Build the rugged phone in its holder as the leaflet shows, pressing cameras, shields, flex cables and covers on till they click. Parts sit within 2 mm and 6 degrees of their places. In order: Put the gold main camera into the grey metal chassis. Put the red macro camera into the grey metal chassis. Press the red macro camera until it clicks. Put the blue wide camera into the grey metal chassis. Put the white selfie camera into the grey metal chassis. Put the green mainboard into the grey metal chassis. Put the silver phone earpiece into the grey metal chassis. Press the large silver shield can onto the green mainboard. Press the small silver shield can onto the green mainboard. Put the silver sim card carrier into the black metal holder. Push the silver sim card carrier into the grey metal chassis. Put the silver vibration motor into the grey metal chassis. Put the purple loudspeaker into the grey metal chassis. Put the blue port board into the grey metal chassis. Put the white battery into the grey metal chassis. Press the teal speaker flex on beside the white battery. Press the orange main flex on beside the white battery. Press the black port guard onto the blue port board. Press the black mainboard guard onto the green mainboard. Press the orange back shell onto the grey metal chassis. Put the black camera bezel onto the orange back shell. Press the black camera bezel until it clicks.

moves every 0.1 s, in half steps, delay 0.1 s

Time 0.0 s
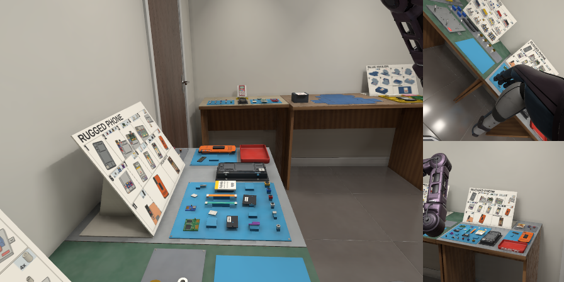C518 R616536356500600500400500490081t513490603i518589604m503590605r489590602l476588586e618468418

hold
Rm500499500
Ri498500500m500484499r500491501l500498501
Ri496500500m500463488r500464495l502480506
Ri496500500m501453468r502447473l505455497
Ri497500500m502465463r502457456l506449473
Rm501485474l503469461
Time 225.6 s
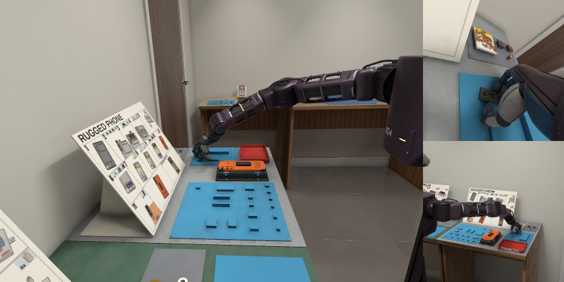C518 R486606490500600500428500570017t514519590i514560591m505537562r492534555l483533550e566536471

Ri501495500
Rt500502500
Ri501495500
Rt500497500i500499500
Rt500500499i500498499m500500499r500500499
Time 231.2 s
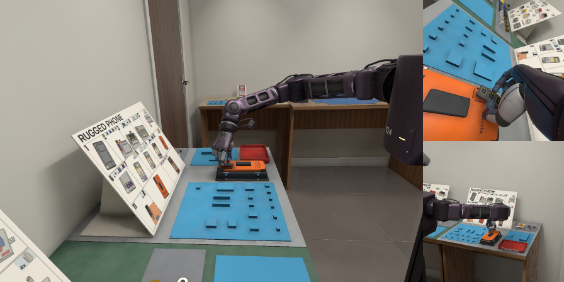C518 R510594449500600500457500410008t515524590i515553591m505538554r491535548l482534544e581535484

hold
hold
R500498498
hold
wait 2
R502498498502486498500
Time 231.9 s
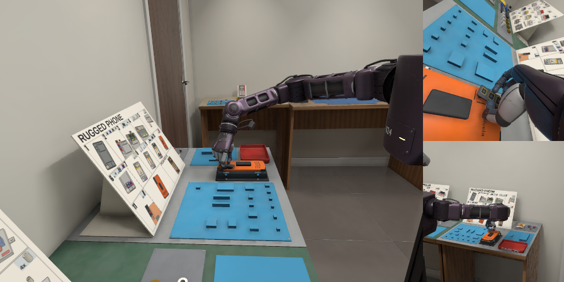C518 R510595449500600500457500410008t515524590i515553591m505538554r491535548l482534544e580535484

R500500496504470496500
R499502494505460494500
R498502496508462495500e463496471
R500504498506476498500
R502504498
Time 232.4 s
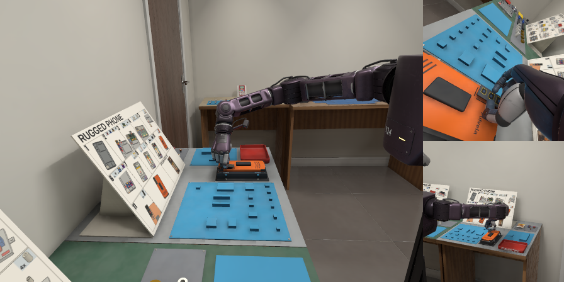C518 R510595449503600504481504402008t515524590i515553591m505538554r491535548l482534544e575536479

R502504498
R502504498t501503499
Rt500501500i500499500
Rt500499500i500501500
Rt499496501i499504500
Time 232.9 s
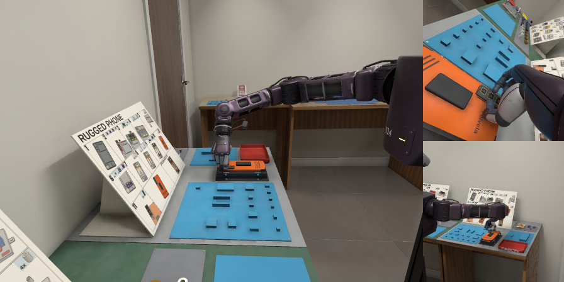C518 R510597449503600504482505402008t515524591i515553592m505538554r491535548l482534544e573536478

Ri500504500
Rt500498500i500504500m500499502r500500501l500500501
Rt500500499i500502500m500499504r500498503l500500502
Ri499501500m500500505r500499505l500500503
Rm500500505
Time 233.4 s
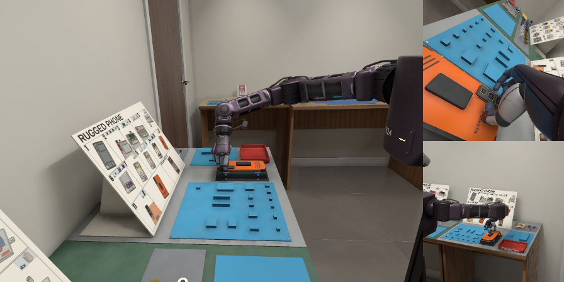C518 R510597449503600504482505402014t514521591i515558592m505537557r491534550l482534546e573536478

Rm500500504r500500503l501498503
Rl501499503
Rr500500502
R502494498l500500501
R502488498
R500486498
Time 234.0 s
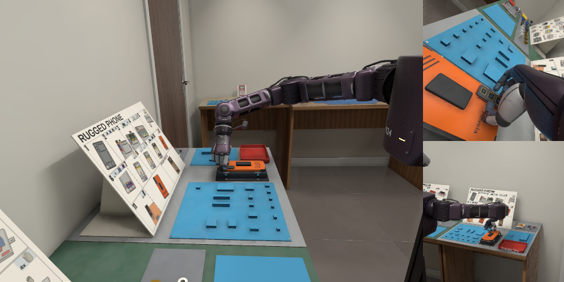C518 R510597449503600504482505402014t514521590i514558592m505537562r491534555l482533550e573536478

R500490498
R502496502500496500500
R505498512496492502500
R506500520494488502500
R504500524494486504500
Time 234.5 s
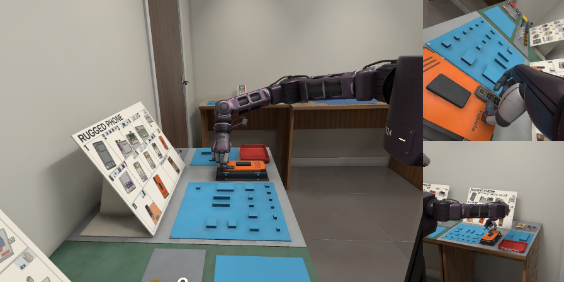C518 R510595450502600504484504401014t514521590i514558592m505537562r491534555l482533550e574535478

R503500516496488502500
R503502508
R502506500
R502510500
R502510498
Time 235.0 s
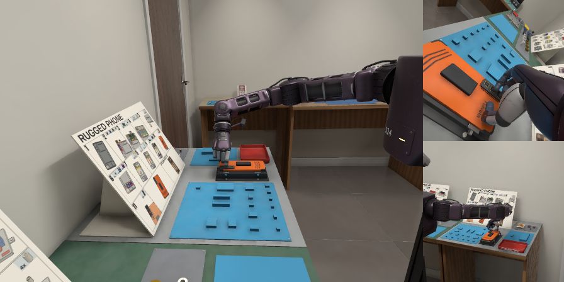C518 R510595453500600500492501400014t514521590i514558592m505537562r491534555l482533550e573537478

R502508498
R502508498
R502506500500500500500
R502502500
R502492500i500501502
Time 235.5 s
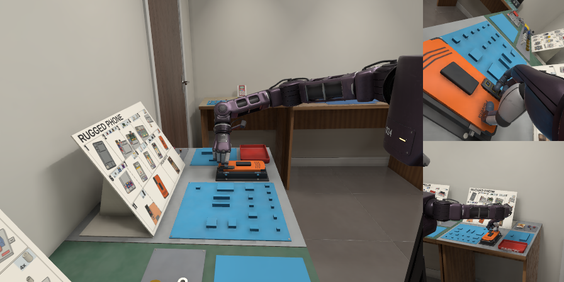C518 R510597453500600500492500400013t514521590i514557590m505537562r491534555l482533550e573538478

R502490500
R502490500i500501502
Ri499500500
Ri500500499
hold
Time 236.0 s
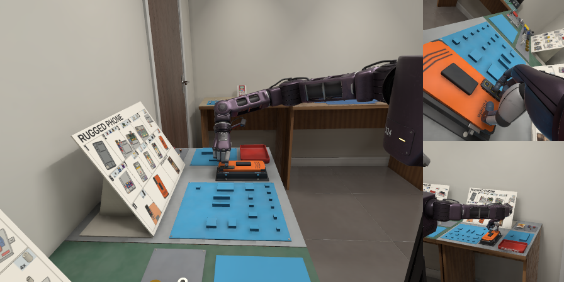C518 R510595453500600500492500400014t514521590i514558592m505537562r491534555l482533550e574537478

R500496498
R500484498
R502468498
R504450498
R506436499e511462513
R512420501e511446517
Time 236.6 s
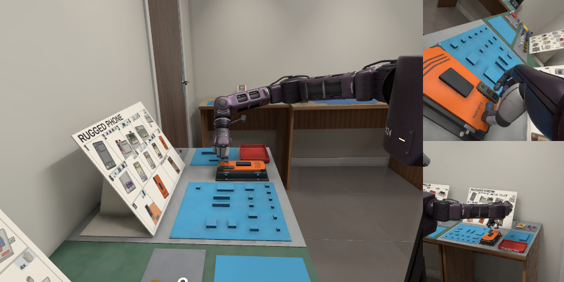C518 R510590453500600500491500400014t514521590i514558591m505537562r491534555l482533550e574535479

R525412506e528442526
R547420512e547454538
R570434520
R584464523
R588486525
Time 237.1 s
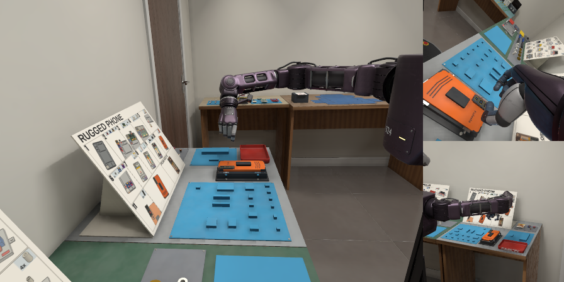C518 R518572456500600501491501400014t514521590i514558591m505537562r491534555l482533550e583524486

R582498523
R572500520
R543500510498500500500
R520500502
hold
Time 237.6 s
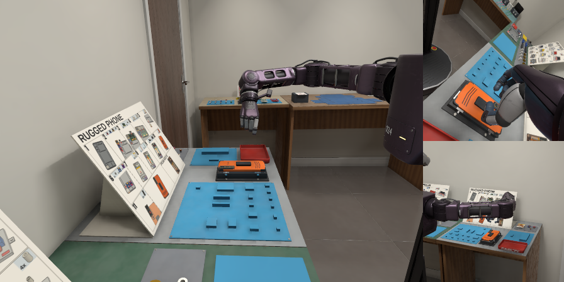C518 R536570461500600500491500400014t514521590i514558591m505537562r491534555l482533550e600524494

hold
R500500498
hold
hold
hold
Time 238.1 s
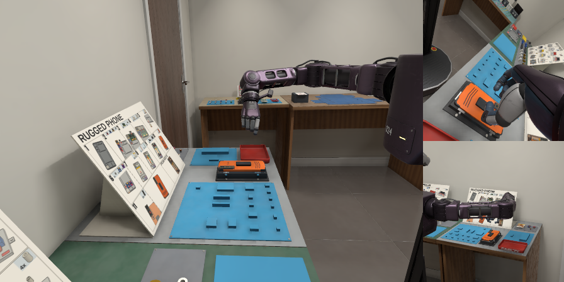C518 R536570461500600500491500400014t514521590i514558591m505537562r491534555l482533550e600524495

hold
hold
hold
hold
hold
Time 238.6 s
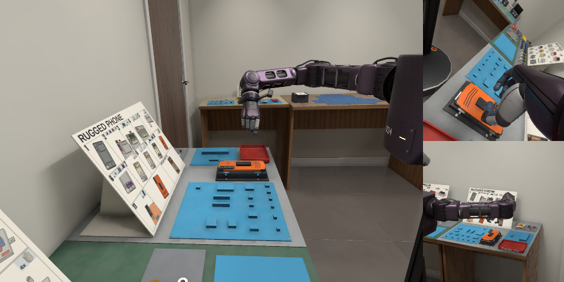C518 R536570461500600500491500400014t514521590i514558591m505537562r491534555l482533550e600524495

done
